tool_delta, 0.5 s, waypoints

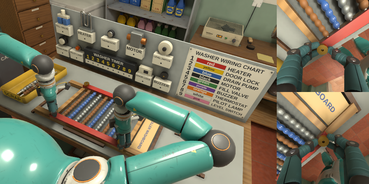R 1 642 469, 0 100 0, 40 0 -92, 19, tips 0 -19 145, 12 17 147, -12 16 146. L -295 642 600, 0 100 1, 44 1 -90, 18, tips 0 19 145, 12 -16 146, -12 -17 146. Base. Camera 710, 7 64 77, 99 -11 0

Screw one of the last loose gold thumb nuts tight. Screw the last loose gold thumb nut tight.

R503501500500500638485t500512496i500490497m500494498 L500498500500500638485t500487496i500508497m500510496 B500500500
